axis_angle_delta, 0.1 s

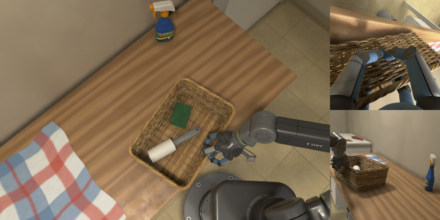R 230 215 82, -21 51 -83, -28 79 55, 11, tips 0 -11 148, 8 -1 139, -6 15 142, -15 3 142. Camera 82 369 1048, 30 1 -95, 4 -100 0

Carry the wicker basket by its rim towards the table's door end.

position: -0.1 0.0 1.7; rotation: 0.89 -0.46 0.00 4.0; gripper: 0.0; thumb: 0.0 0.6 -0.3; index: -0.8 0.2 -0.5; middle: 0.8 -1.4 -0.8; ring: 1.3 -0.4 -0.7
